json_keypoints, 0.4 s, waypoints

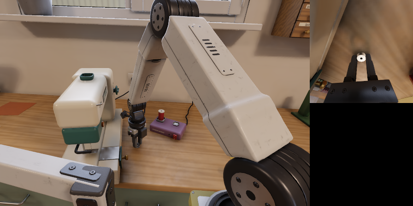R 484 243 879, 0 0 -100, 80 -60 0, 19. Camera -46 155 1348, 89 3 -46, 6 -100 3
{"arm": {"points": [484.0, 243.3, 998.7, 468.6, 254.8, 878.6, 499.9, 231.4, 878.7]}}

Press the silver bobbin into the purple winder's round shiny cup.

{"arm": {"points": [486.9, 239.7, 1021.2, 479.5, 246.0, 901.2, 494.8, 233.1, 901.2]}}
